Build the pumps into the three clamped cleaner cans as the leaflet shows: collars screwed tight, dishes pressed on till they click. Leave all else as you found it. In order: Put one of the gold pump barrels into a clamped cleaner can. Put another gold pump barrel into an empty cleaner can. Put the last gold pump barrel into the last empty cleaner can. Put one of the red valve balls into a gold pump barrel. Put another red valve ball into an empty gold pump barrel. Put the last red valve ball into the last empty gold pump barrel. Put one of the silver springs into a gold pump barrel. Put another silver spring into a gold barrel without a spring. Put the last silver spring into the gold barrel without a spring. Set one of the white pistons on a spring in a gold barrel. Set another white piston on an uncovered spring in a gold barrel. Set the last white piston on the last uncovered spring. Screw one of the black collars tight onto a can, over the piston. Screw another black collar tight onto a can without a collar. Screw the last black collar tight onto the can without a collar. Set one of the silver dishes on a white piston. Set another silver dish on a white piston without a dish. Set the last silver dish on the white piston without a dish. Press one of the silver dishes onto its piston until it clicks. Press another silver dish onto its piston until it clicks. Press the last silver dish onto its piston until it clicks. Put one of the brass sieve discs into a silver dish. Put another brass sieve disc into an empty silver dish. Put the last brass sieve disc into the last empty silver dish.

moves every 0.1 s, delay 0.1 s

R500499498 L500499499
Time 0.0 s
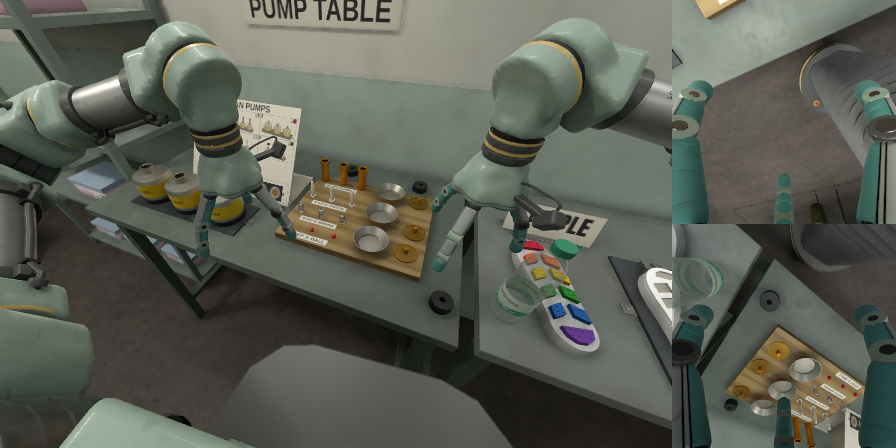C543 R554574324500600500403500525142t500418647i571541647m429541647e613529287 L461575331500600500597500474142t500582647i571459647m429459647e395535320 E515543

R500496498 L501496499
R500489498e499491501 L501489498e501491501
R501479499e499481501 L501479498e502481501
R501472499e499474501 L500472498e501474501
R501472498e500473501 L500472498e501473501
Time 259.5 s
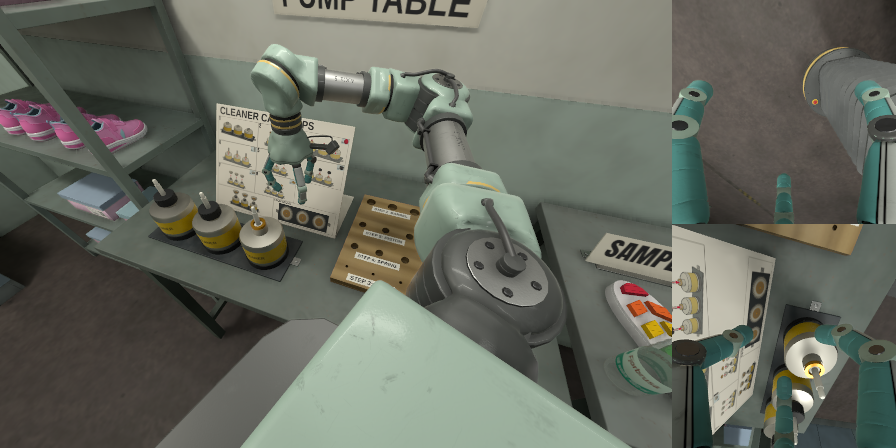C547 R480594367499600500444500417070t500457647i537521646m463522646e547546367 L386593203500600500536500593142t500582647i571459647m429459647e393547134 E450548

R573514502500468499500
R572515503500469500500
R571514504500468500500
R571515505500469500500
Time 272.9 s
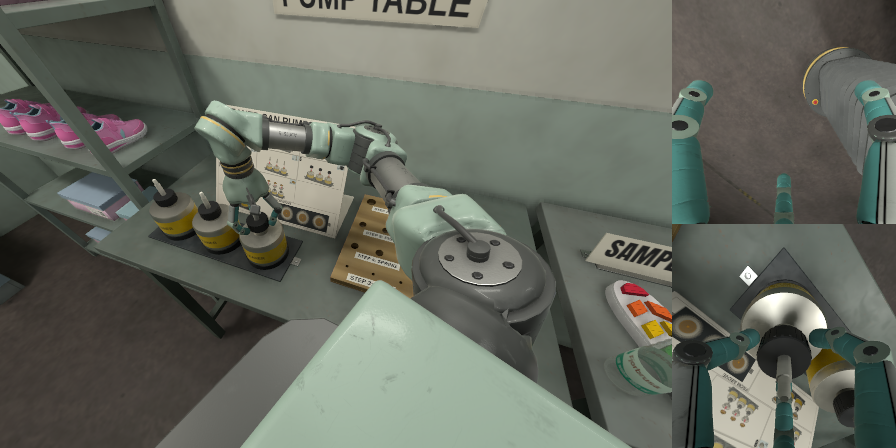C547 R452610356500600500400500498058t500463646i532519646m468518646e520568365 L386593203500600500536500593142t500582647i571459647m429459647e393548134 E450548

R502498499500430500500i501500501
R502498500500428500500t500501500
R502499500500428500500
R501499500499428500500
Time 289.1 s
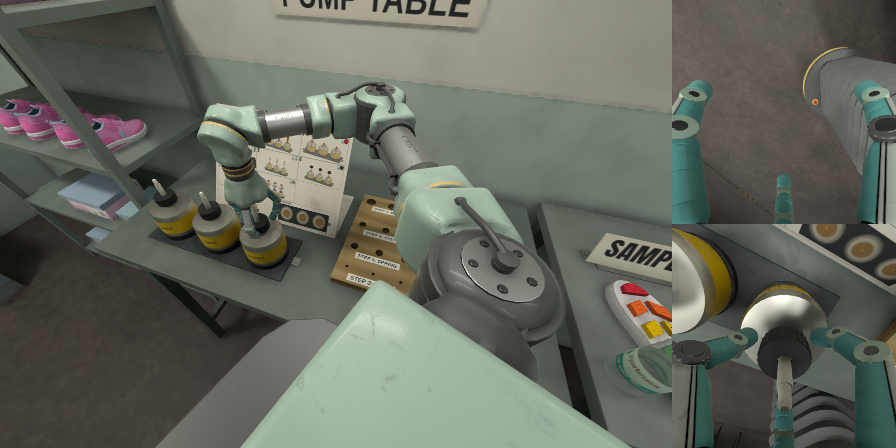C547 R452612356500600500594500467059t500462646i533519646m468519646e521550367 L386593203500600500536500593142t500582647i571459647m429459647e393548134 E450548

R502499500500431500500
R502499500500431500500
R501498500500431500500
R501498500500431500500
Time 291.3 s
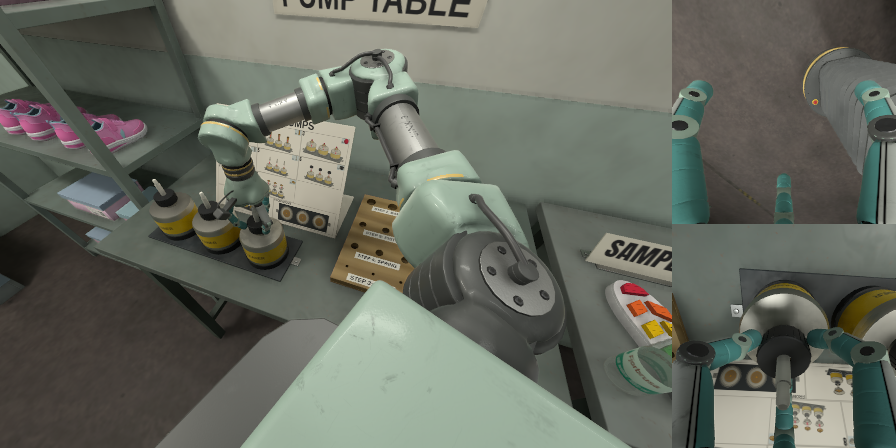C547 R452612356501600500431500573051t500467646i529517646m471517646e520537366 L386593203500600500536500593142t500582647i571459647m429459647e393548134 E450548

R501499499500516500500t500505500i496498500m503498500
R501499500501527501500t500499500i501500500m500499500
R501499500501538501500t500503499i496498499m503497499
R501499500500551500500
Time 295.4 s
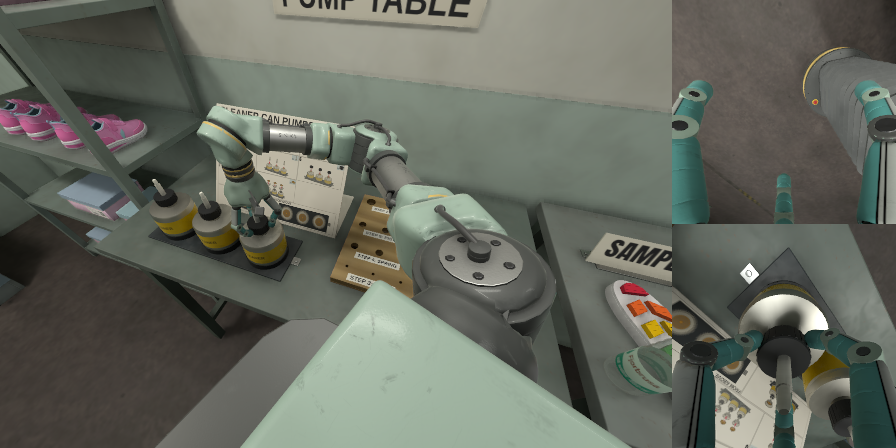C547 R452613356500600500400500497048t500468647i528516647m473516646e520568366 L386593203500600500536500593142t500582647i571459647m429459647e393548134 E450548

R502499500500479500500t500496500i504502500m496502500
R501499499500467500500t500492500i507503500m493504500
R501499499500453500500t500494500i505503500m495503500
R501499499500441500500m496502500
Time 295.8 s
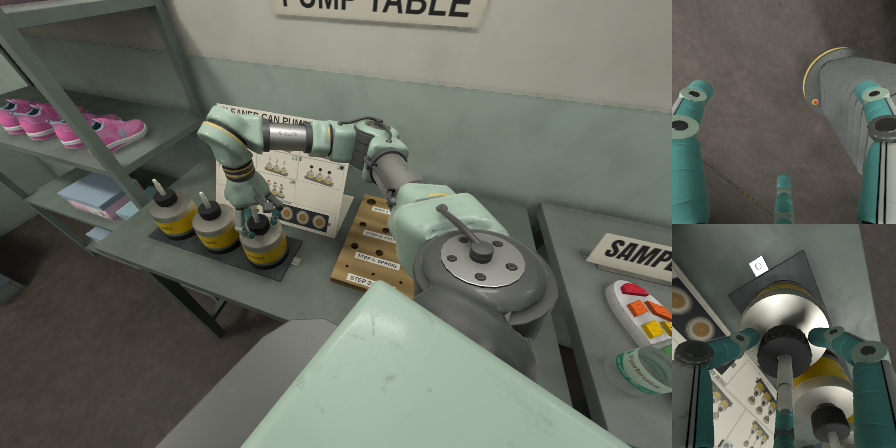C547 R452613356501600500404501471059t500462647i533518647m468519646e521566366 L386593203500600500536500593142t500582647i571459647m429459647e393548134 E450548

R501498500500434500500
R501499500500431500500
R502499500500431500500
R502499499500431500500
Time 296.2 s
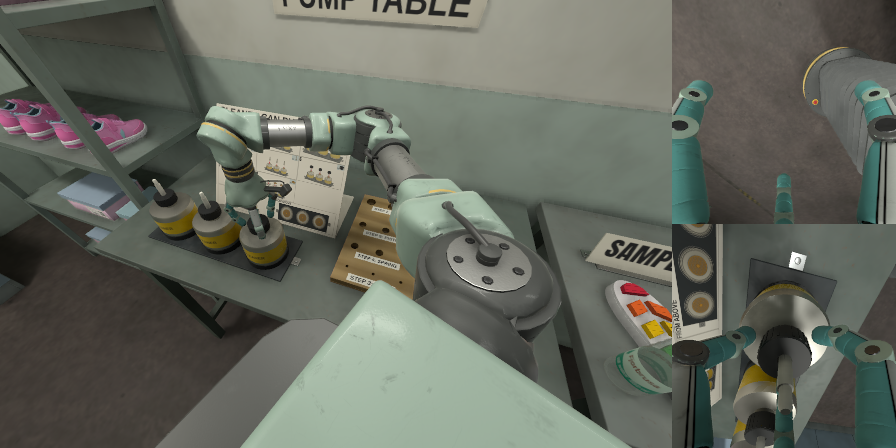C547 R452613356501600500449501414064t500460647i535520647m466520646e521561367 L386593203500600500536500593142t500582647i571459647m429459647e393548134 E450548

R502498499500430500500
R501499500500430500500
R501499500499430500500
R501499500499431500500
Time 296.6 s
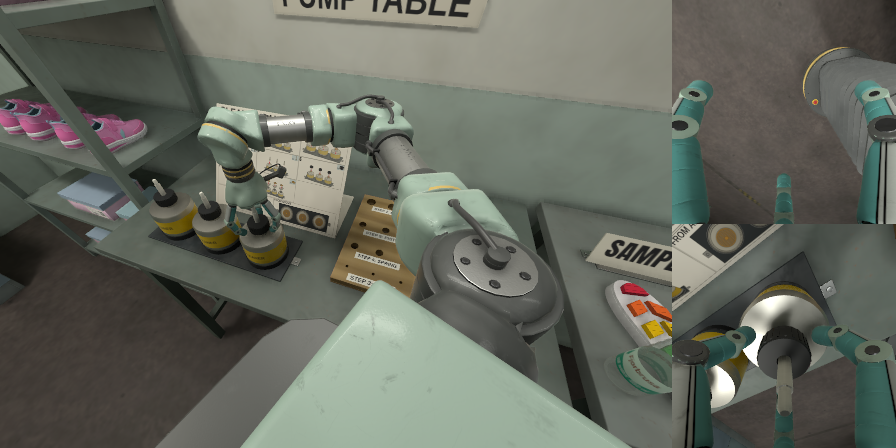C547 R452613356500600501526501403064t500460647i535520647m466520646e521556367 L386592203500600500536500593142t500582647i571459647m429459647e393548134 E450548

R501498500500430500500
R502499500500434500500
R502498500500452500500
R502499499500474500500
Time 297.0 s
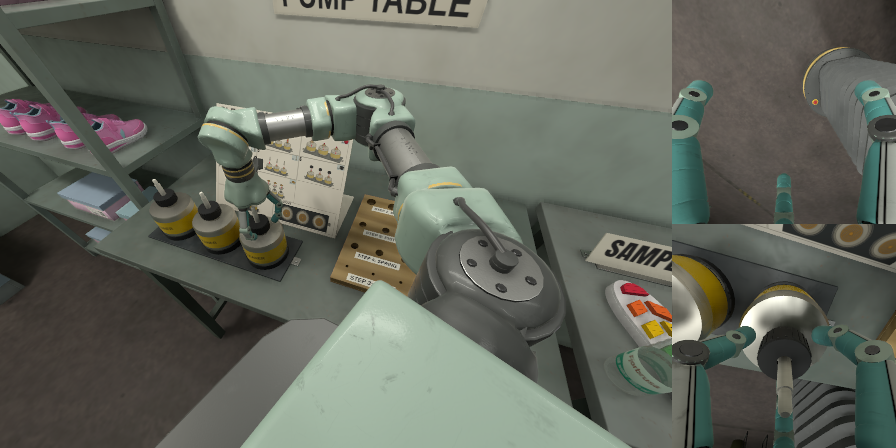C547 R452613356500600500586500449064t500460647i535520647m466520646e521551367 L386593203500600500536500593142t500582647i571459647m429459647e393548134 E450548

R501499499
hold
hold
hold
R501499500500501500500t500506500i495498500m504498501
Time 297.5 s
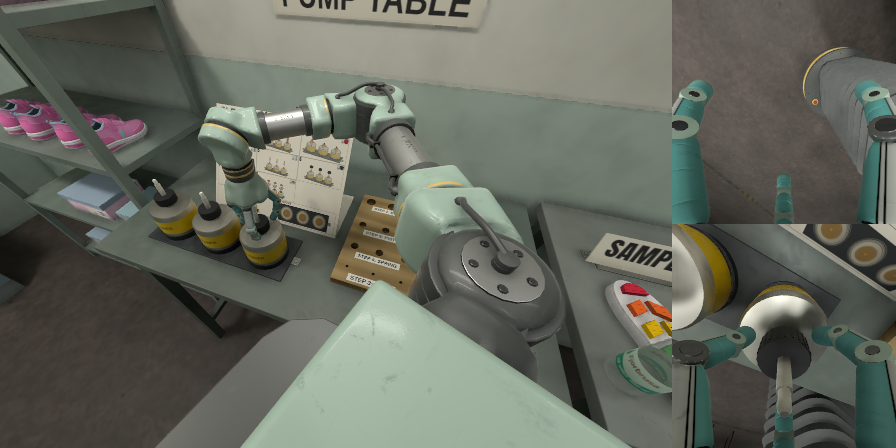C547 R452613356500600500593500462064t500460647i535520647m466520646e521550367 L386593203500600500536500593142t500582647i571459647m429459647e393548134 E450548

R501499500500502500500
R501499500500505500500i495498500m504498500
R502498500500508500500t500506500i495497500m505497500
R502499499500511500500t500506500i495497500m505497500
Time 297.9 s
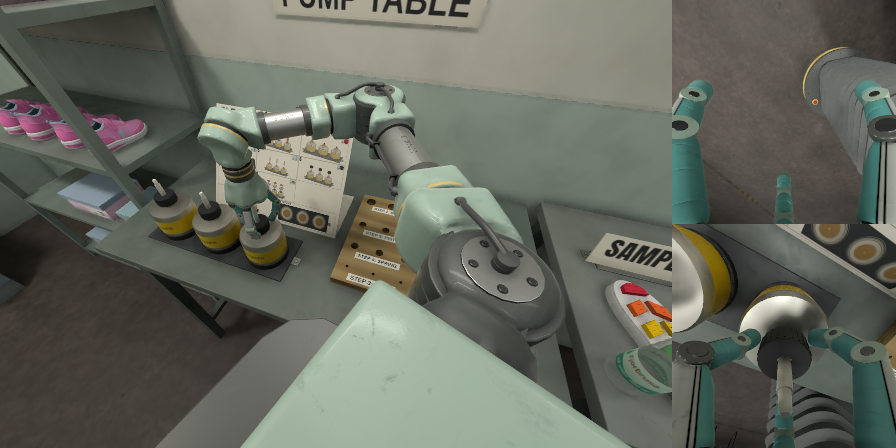C547 R452613356501600500591500459054t500466647i530518647m469518647e521550367 L386593203500600500536500593142t500582647i571459647m429459647e393548134 E450548

R502499499500516500500t500506500i495497500
R501499499500526500500t500501500i495497500m505497500
R501499500500538500500t500504499i496498499m503497499
R501500500500550501500t500505498i495498498m504496498
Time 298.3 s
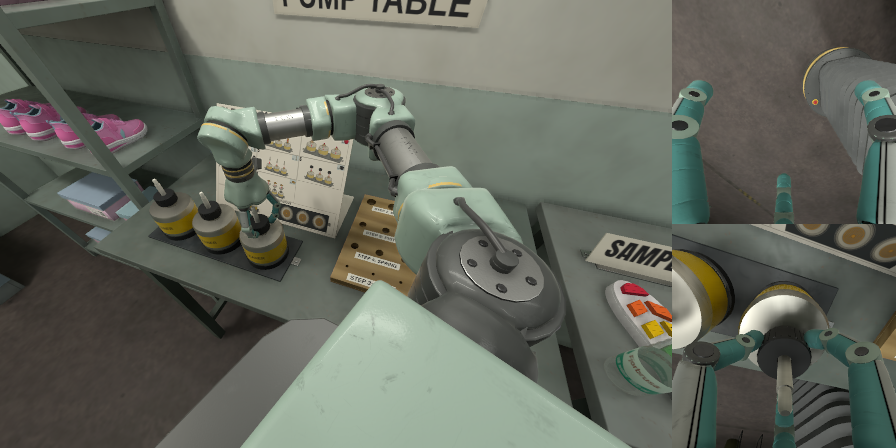C547 R452613356501600500580500441047t500469647i527515647m473517647e521551367 L386593203500600500536500593142t500582647i571459647m429459647e393548134 E450548

R501500500500558501500
R502500500500563501500
R502499500500565500500
R501499500500565500500
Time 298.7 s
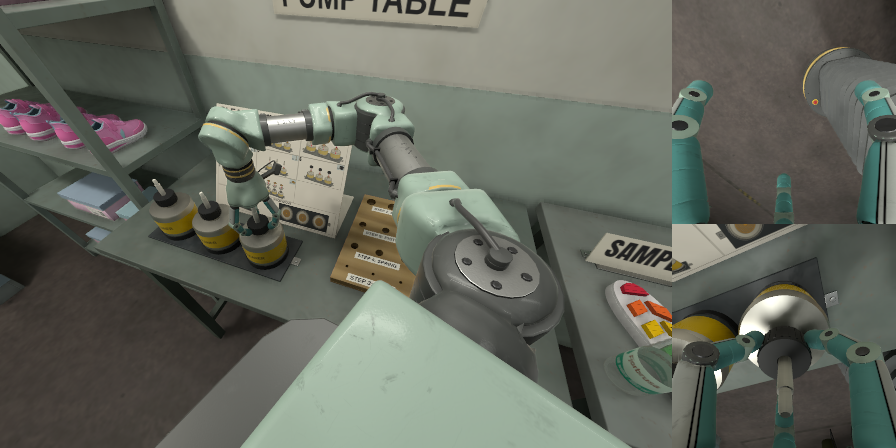C547 R452613356500600500528500404046t500470647i527515647m473516647e522554367 L386592203500600500536500593142t500582647i571459647m429459647e393548134 E450548

R501499499500565500500
R501499499500565500500
R501499499500562500500i493500499m503495499e497517498
R501499499500545500500i492502499m502493499
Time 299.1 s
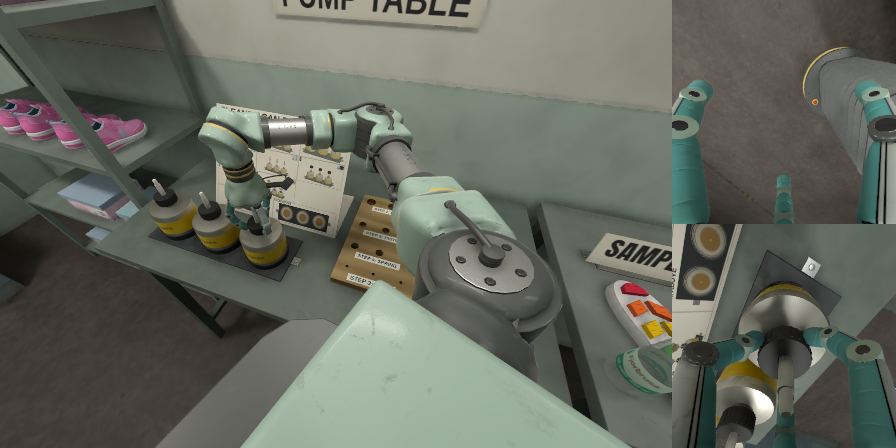C547 R452613356500600500456500410047t500469647i529513647m474518647e522559367 L386592203500600500536500593142t500582647i571459647m429459647e393548134 E450548

R501499500500525500500
hold
R501499500500503500500
hold
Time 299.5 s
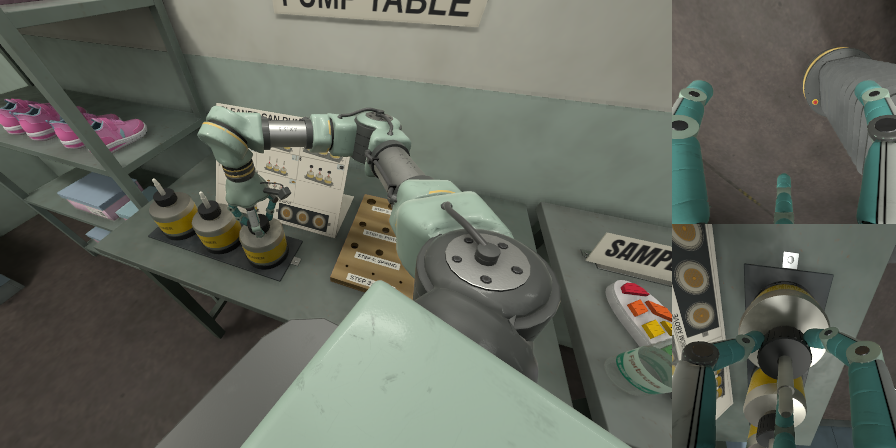C547 R452613356500600500431500427046t500469647i528514647m473517647e521562367 L386592203500600500536500593142t500582647i571459647m429459647e393548134 E450548

hold
Rt500512496i482495494m513489495
R501499499500503500500t500524490i468487484m527481485
R501499499500516500500t500535481i456480469m539474471
R501499499501531500500t500535481i456480469m539474470
R501499499501539500500t500535481
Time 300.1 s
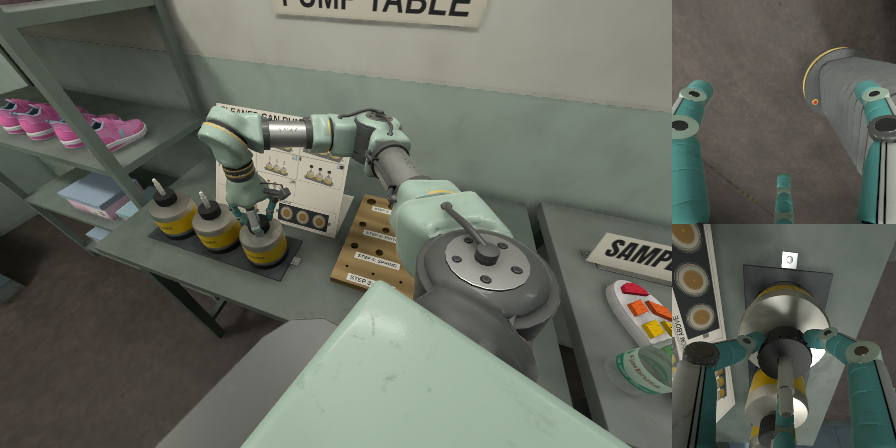C547 R452613356500600500428500430044t500471646i527514646m475516646e521562367 L386592203500600500536500593142t500582647i571459647m429459647e393548134 E450548

R501498499500540500500i455482469m537472471
R501498498500536500500i453485469m534470472
R502498497500531500500i450488469m530467473
R501498498500526501500i449491469m529463472
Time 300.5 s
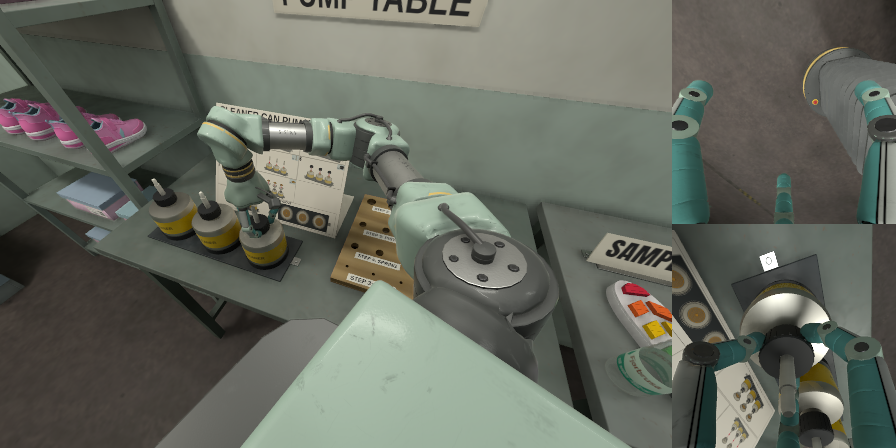C548 R452613356501600500406501465044t500472646i531507646m481522645e521565366 L387592203500600500536500593142t500582647i571459647m429459647e393547134 E450548

R501498499500523501500i450494469m528460471
R500498499500522501500t501534481i449497470m527457470
R500498499500521500500t501534481i449500470m525455470
R500497499500516500500t501533482i449502471m524453470
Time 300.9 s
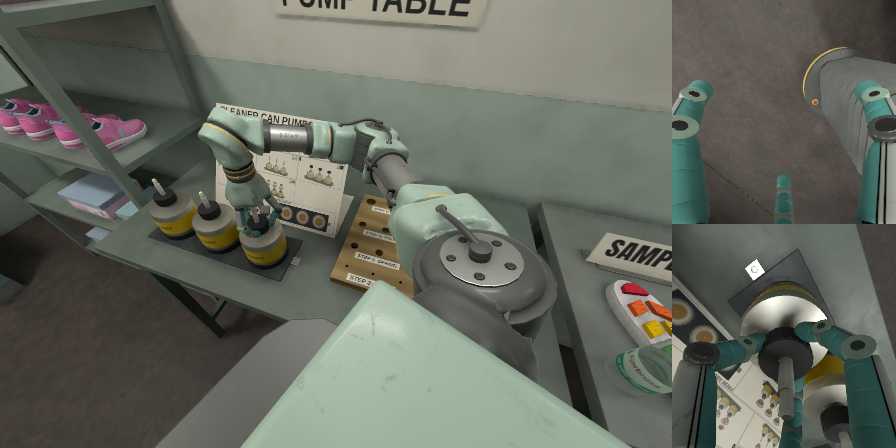C547 R452613356500600500401500489043t500472646i530502645m484526645e520567366 L386592203500600500536500593142t500582647i571459647m429459647e393548134 E450548

Rt501533481i448505471m522450469
R499497499t501533482i447508471m520448469
Rt502533482
Rt502533481
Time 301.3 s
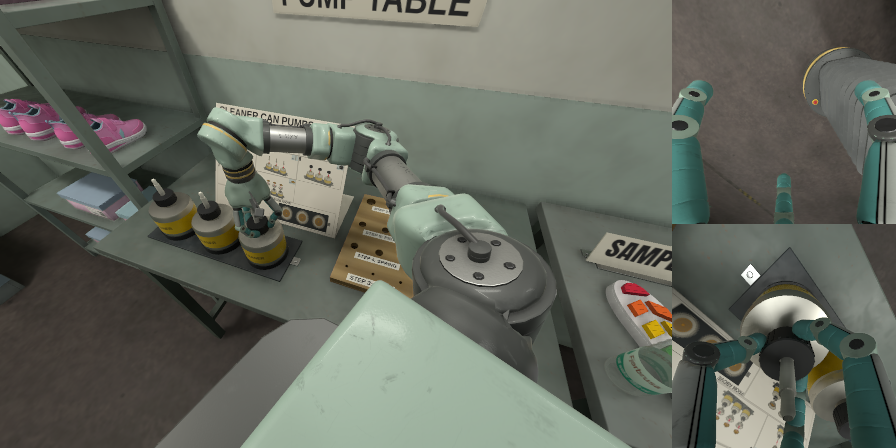C548 R452613356501600500400501500044t500473645i531500644m486528644e520567365 L386592203500600500536500593142t500582647i571459647m429459647e393548134 E450548

Rt502533482
Rt501518493i463497483m522467481
Rt500500501i499500500m501500500
Rt500499500i501501500m499501500
Rt500498499i502503500m497502500
Rt500498499i502504500m496501500
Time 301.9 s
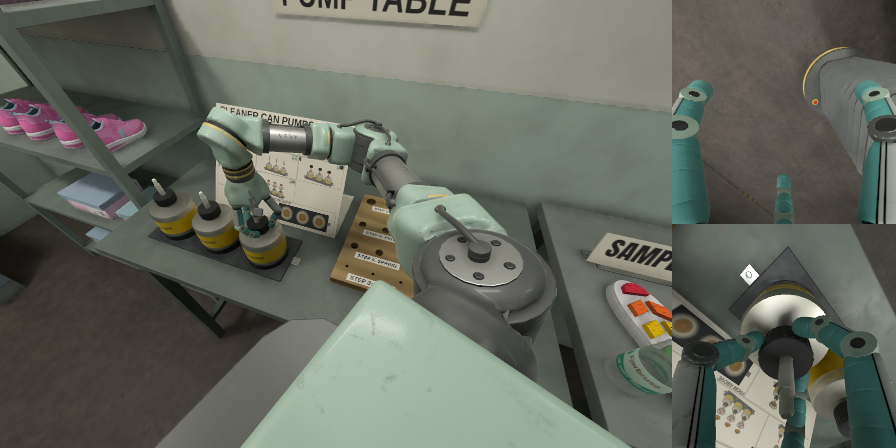C548 R452613356501600500400501502049t500469646i534499644m486530644e520567365 L386592203500600500536500593142t500582647i571459647m429459647e393548134 E450548

Rt500493500i505510501m489502501
Rt500489500i505515502m485498502
Rt500489501i503513502m487497502
Rt500496500i500511501m490495501
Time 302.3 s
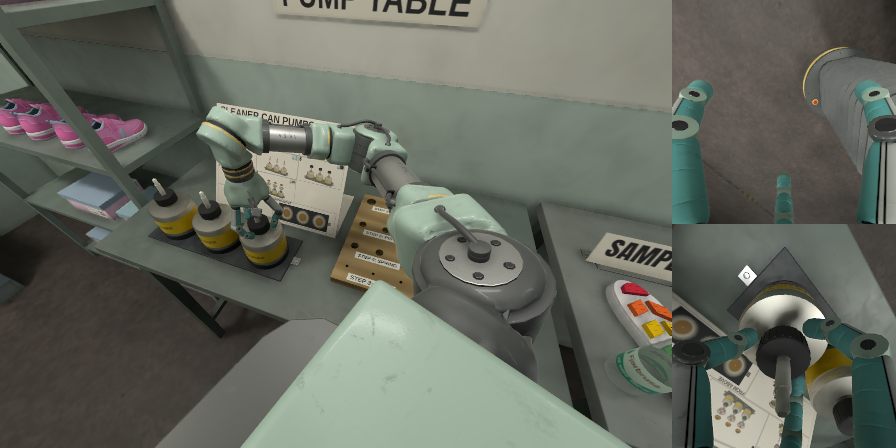C547 R452613356501600500400501503062t500460646i537510646m474529645e520568366 L386592203500600500536500593142t500582647i571459647m429459647e393548134 E450548

Ri498507501m493493501
R502494500t500502500i498505500
R502484500m497496500
R502471500m498498500
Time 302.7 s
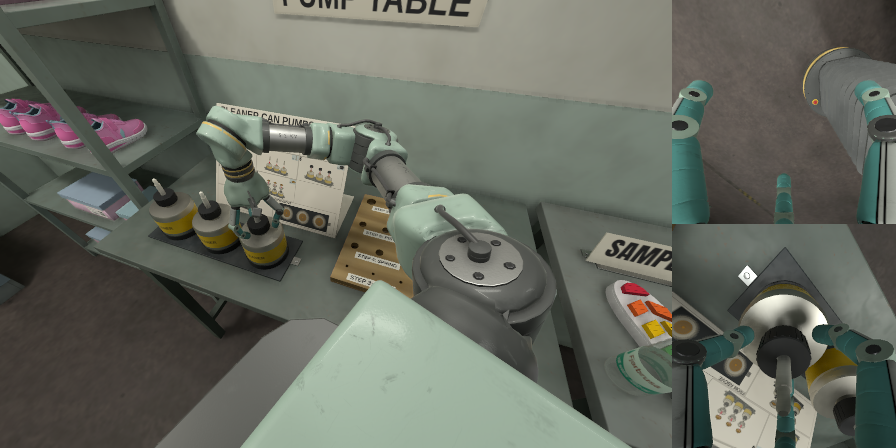C547 R452612356501600500400501503066t500459646i536519647m466522647e520567366 L386592203500600500536500593142t500582647i571459647m429459647e393548134 E450548

R501459499
R501452499
R501448500
R501452500
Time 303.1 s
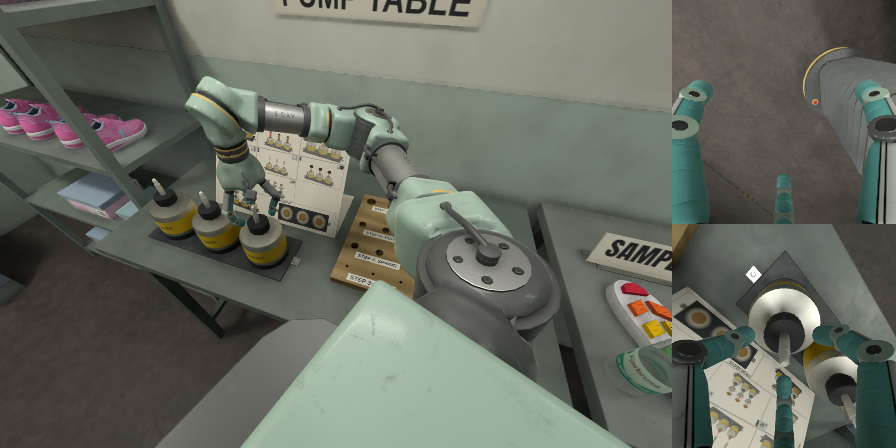C547 R452599356500600500400500503066t500459646i535520646m465521646e519560367 L386592203500600500536500593142t500582647i571459647m429459647e393548134 E450548

R501459500e496469501
R502472499e497477500 Le500497502
R502484499e499487500
Re500496500
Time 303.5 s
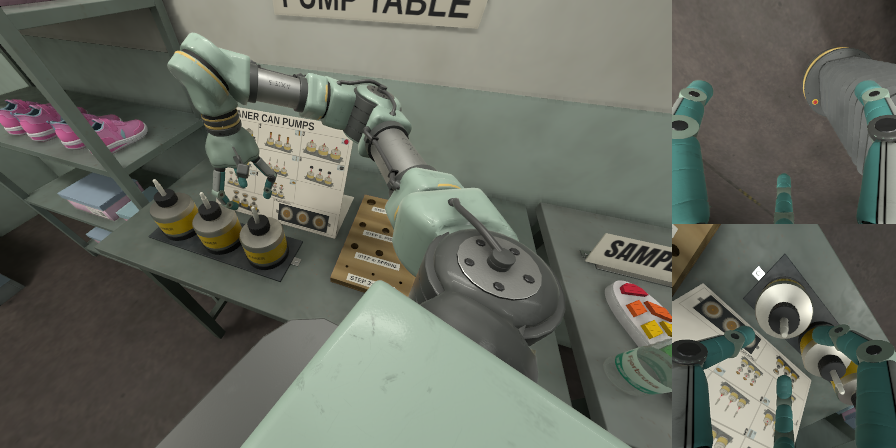C547 R452587356500600500400500503066t500459646i535520646m465521646e518550367 L386593203500600500536500593142t500582647i571459647m429459647e393548134 E450548

hold
hold
R501499500
B501501499
B505504493
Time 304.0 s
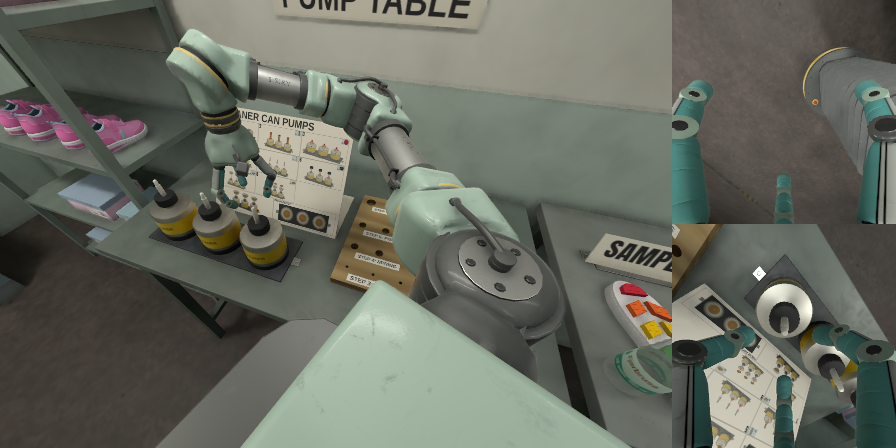C547 R452587356500600500400500503066t500459646i535520646m465521646e518549367 L386593203500600500536500593142t500582647i571459647m429459647e393547134 E450548

B514511481
B526520466
B536528453
B544533443
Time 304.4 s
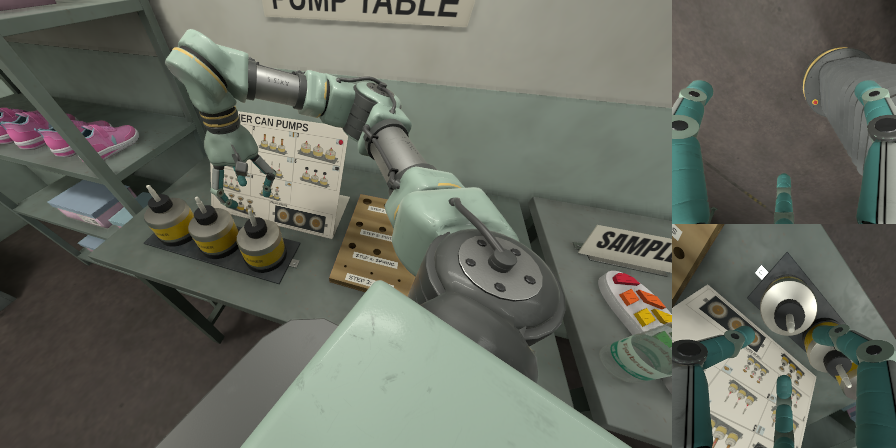C547 R451587356500600500400500503066t500459646i535520646m465521646e514549367 L385592203499600500536500593142t500582647i571459647m429459647e390547135 E450548

B550536436
B553538433
B553538433
B550535436
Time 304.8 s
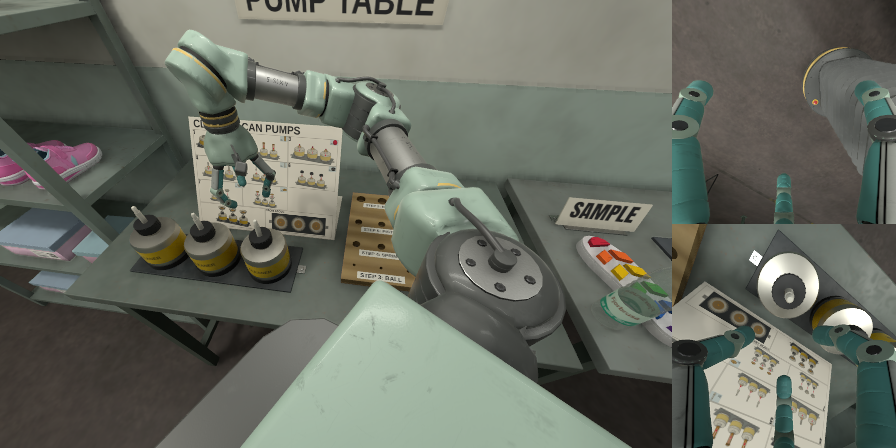C547 R452587356501600500400501503066t500459646i535520646m465521646e518549368 L386594204500600500536500593142t500582647i571459647m429459647e394547135 E450548

B544531442
B537527452
B527521464
B517513478
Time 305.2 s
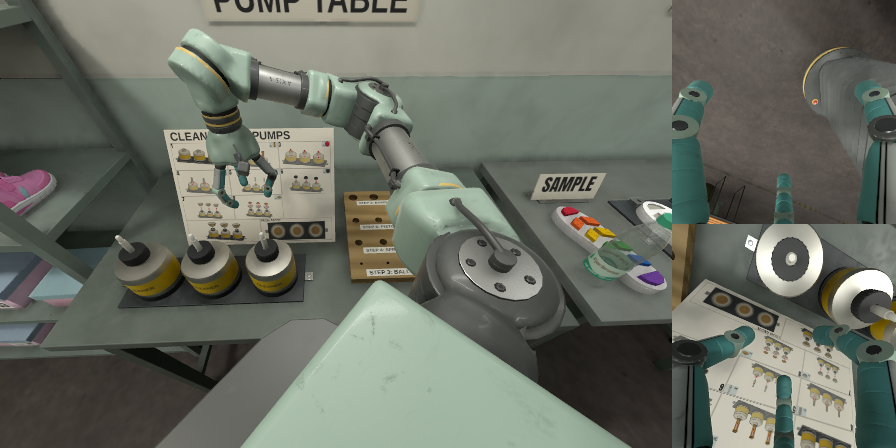C548 R453587356501600500400501503066t500459646i535520646m465521646e520549367 L387593203500600500536500593142t500582647i571459647m429459647e395547134 E450548

hold
hold
hold
hold
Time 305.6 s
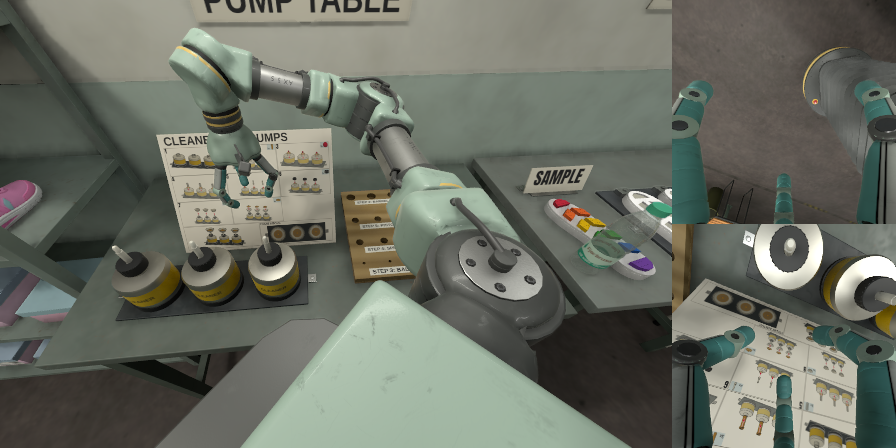C547 R453587356501600500400501503066t500459646i535520646m465521646e520549367 L388593203500600500536500593142t500582647i571459647m429459647e395547134 E450548

hold
hold
hold
hold
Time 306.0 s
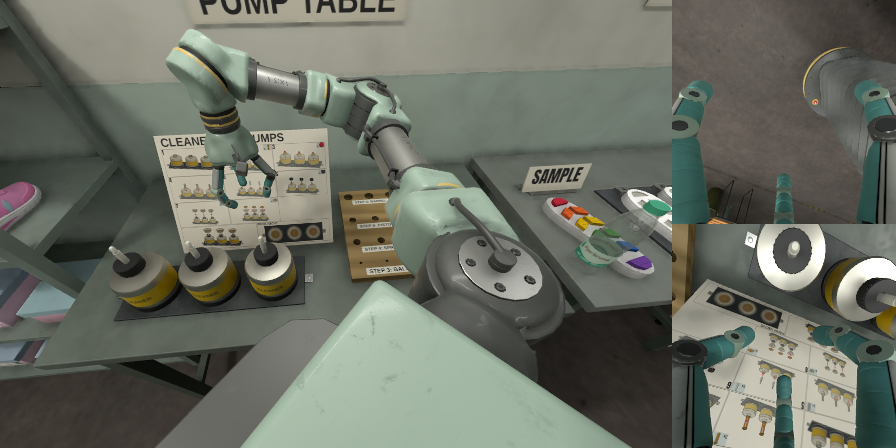C547 R452587356501600500400501503066t500459646i535520646m465521646e517549367 L386593203500600500536500593142t500582647i571459647m429459647e393547134 E450548

hold
hold
hold
hold
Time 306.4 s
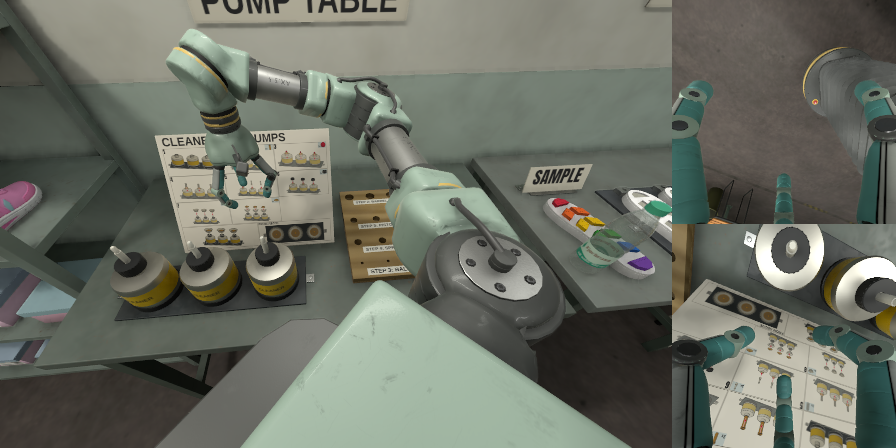C547 R452587356501600500400501503066t500459646i535520646m465521646e518549367 L387593203500600500536500593142t500582647i571459647m429459647e394547134 E450548

hold
R511498499500498500500t500494500i505504500m495503500
R524498499500496500500t500486500i513508500m487507500
R542500499500493500500t500478500i519511500m481511500
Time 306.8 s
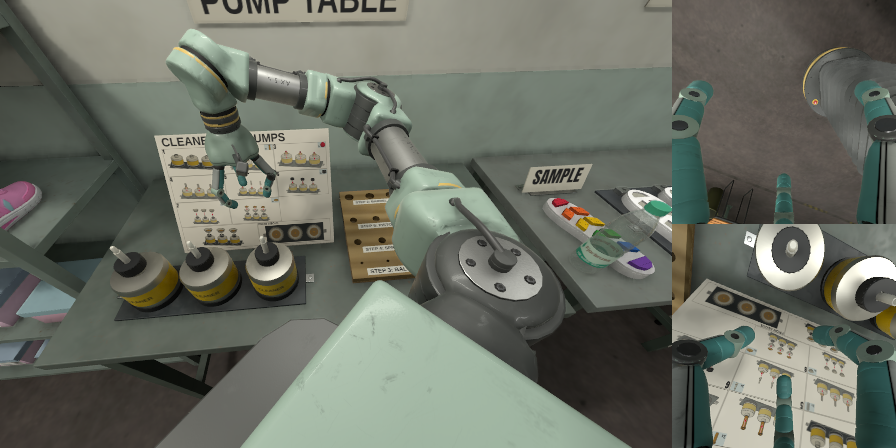C547 R452587356501600500400501503067t500458646i536521646m464521646e519549367 L386593203500600500536500593142t500582647i571459647m429459647e394547134 E450548

R556505499500491500500t500481500i517510500m483510500
R565509498500489500500
R569512498500488500500
R569513498500487500500
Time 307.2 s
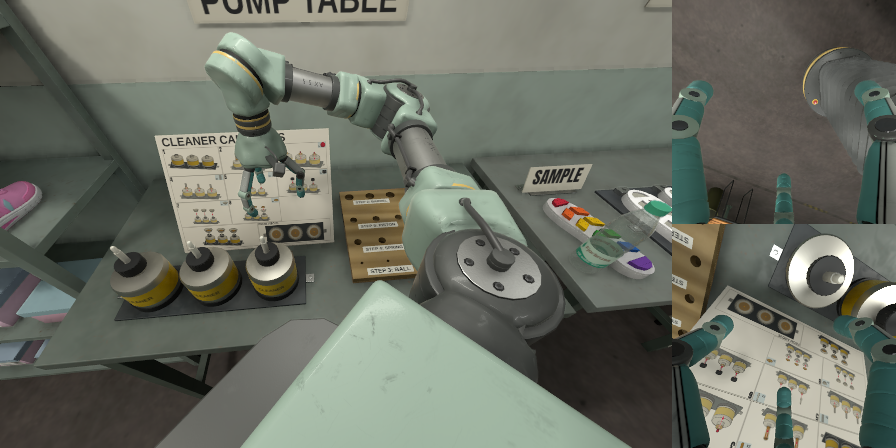C547 R468588355500600500400500494111t500436647i555532647m445532647e534550368 L387593203500600500536500593142t500582647i571459647m429459647e394547134 E450548

R568515498499487500500
R568515498499488500500
R568515497499488500500
R569515497500488500500
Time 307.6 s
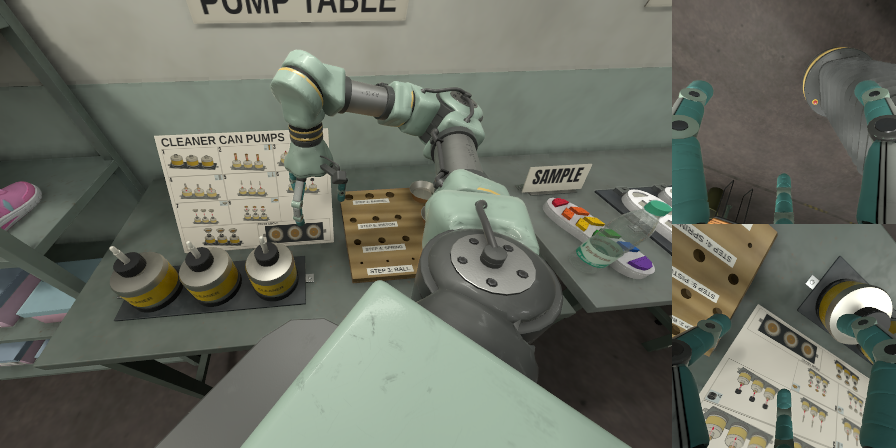C547 R490593355500600500402500479114t500435647i556533647m444533647e558552364 L386593203500600500536500593142t500582647i571459647m429459647e393547134 E450548

R569515497500488499500
R569516498500488499500
R568516498500488499500
R568517498500488500500
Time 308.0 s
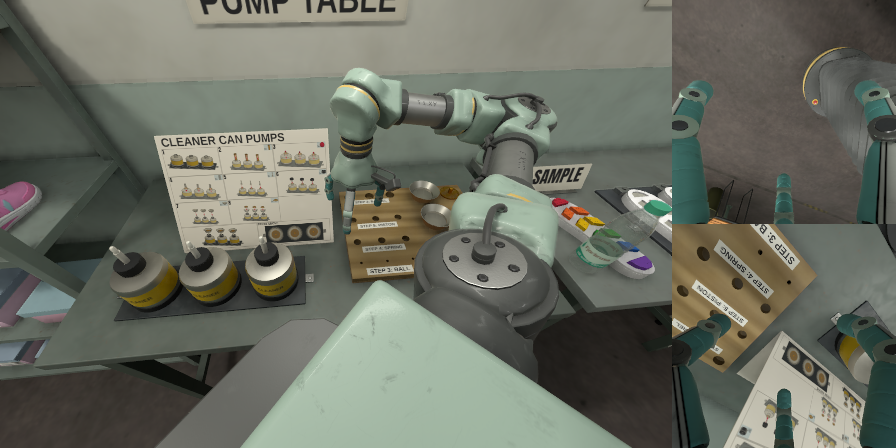C547 R513599355500600500406500466114t500435647i556533647m444533647e582550353 L386593203500600500536500593142t500582647i571459647m429459647e393547134 E450548

R567517497500488500500e558478443
R567517497500488500500e550481442
R567518497500488500500
R567518497500488500500
